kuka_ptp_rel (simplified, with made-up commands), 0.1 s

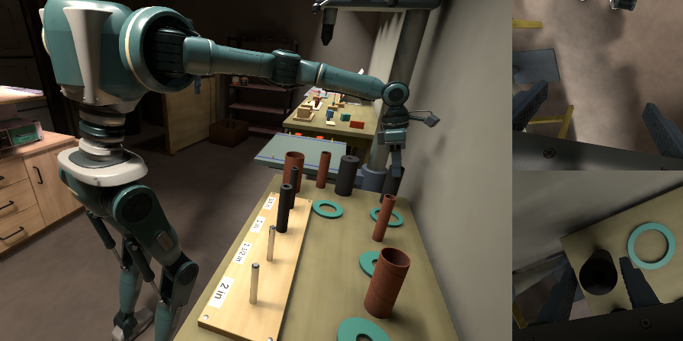R joints 85 24 99 50 86 66 8, 431 -711 113, 3 -27 -96, -99 -15 1, 50. L joints 97 27 -83 120 -80 96 -86, 334 54 241, 0 0 -100, 0 100 0, 110. Torso joints 465. Base. Camera -367 -781 408, 74 52 -43, 59 -80 6

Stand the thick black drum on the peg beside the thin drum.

R: PTP_REL {A1 -0.42, A2 -0.12, A3 0.31, A4 0.14, A5 0.23, A6 -0.37, A7 -0.06}
